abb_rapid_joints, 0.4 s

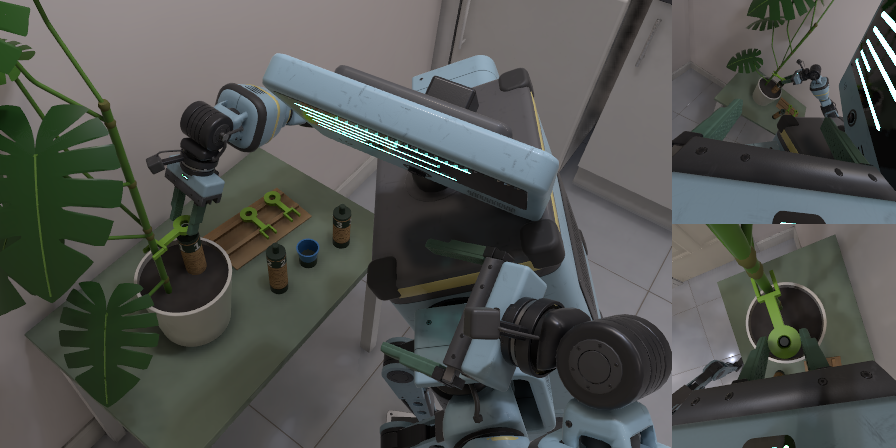R joints 91 34 -53 103 -112 89 6, 565 -121 307, 27 34 -90, 78 -63 0, 43. L joints 96 101 30 134 -33 84 64, 157 256 677, 71 -52 -47, -34 -84 41, 110. Torso joints 384. Base. Camera 224 615 1226, 4 -64 -77, -100 -8 2
T_ROB_R: MoveAbsJ [91.1,33.6,-52.7,103.4,-112.1,88.9,6.3], vmax, fine, tool0;
T_ROB_R: g_MoveTo 42.9;
T_ROB_L: MoveAbsJ [96.2,101.4,29.9,133.7,-32.8,84.0,63.6], vmax, fine, tool0;
T_ROB_L: g_MoveTo 110.0;
Set_torso [384.2];
Set_base [0.0,0.0,0.0];

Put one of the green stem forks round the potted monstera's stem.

T_ROB_R: MoveAbsJ [88.9,34.0,-53.6,103.3,-113.7,86.7,5.7], vmax, fine, tool0;
T_ROB_R: g_MoveTo 38.0;
